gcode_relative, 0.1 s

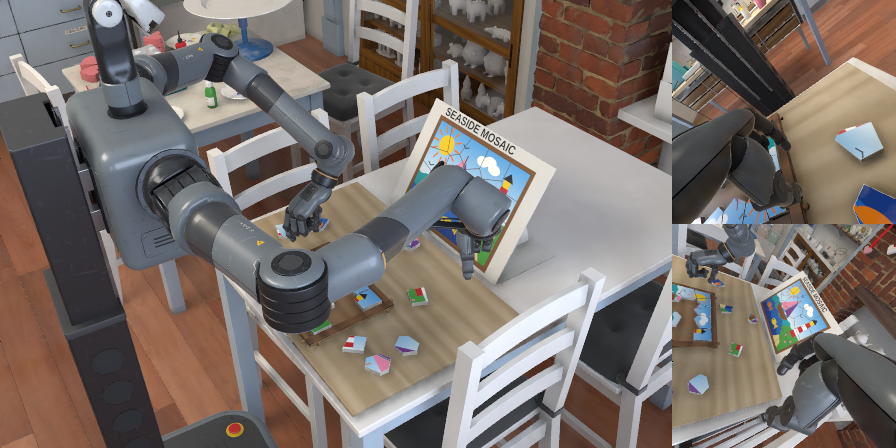R 522 -364 1016, 0 0 -100, 62 78 0, 27, tips 17 16 123, 26 76 125, 6 43 75, -13 40 67. L 417 141 798, 2 0 -100, 98 19 2, 28, tips 17 -15 123, 26 -77 125, 6 -44 75, -13 -40 66. Base. Camera -150 -1223 1903, 35 73 -59, 88 -47 -6

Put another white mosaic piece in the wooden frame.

T1 G91 G1 X0.0 Y0.0 Z0.0 A0.0 B0.0 C0.0 S26.8
T2 G91 G1 X-3.3 Y22.9 Z-2.8 A0.0 B0.5 C-1.4 S28.6
